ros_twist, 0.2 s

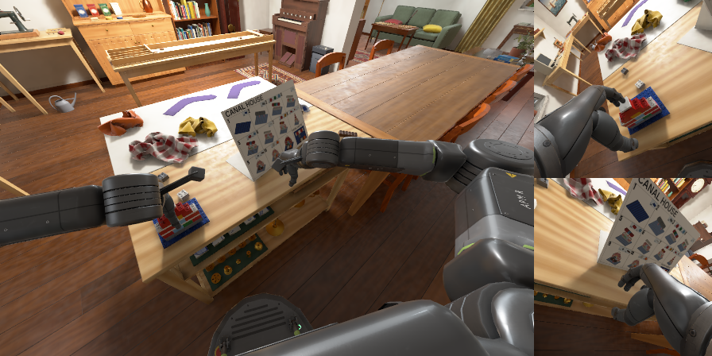R 467 -184 134, 0 0 -100, 99 17 0, 42, tips 15 18 124, 24 75 126, 6 75 125, -10 40 66, -21 39 60. L 391 170 166, 0 0 -100, -91 -42 0, 76, tips 15 -1 124, 23 -92 126, 6 -93 126, -10 -40 66, -21 -39 60. Base. Head -13 46. Camera 95 -19 587, 64 -16 -75, -23 -97 1

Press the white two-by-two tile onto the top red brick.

right_twist: {linear: {x: 0.000, y: 0.000, z: 0.000}, angular: {x: 0.00, y: 0.00, z: 0.00}}
right_gripper: {position: 0.042}
right_thumb: {thumb_x: 0.000, thumb_y: 0.000, thumb_z: 0.000}
right_index: {index_x: 0.000, index_y: 0.000, index_z: 0.000}
right_middle: {middle_x: 0.000, middle_y: 0.000, middle_z: 0.000}
right_ring: {ring_x: 0.000, ring_y: 0.000, ring_z: 0.000}
right_little: {little_x: 0.000, little_y: 0.000, little_z: 0.000}
left_twist: {linear: {x: 0.000, y: 0.003, z: -0.001}, angular: {x: 0.00, y: 0.00, z: 0.00}}
left_gripper: {position: 0.077}
left_thumb: {thumb_x: 0.000, thumb_y: 0.000, thumb_z: 0.000}
left_index: {index_x: 0.000, index_y: 0.000, index_z: 0.000}
left_middle: {middle_x: 0.000, middle_y: 0.000, middle_z: 0.000}
left_ring: {ring_x: 0.000, ring_y: 0.000, ring_z: 0.000}
left_little: {little_x: 0.000, little_y: 0.000, little_z: 0.000}
cmd_vel: {linear: {x: 0.000, y: 0.000}, angular: {z: 0.00}}
head: {pan: 0.00, tilt: 0.00}
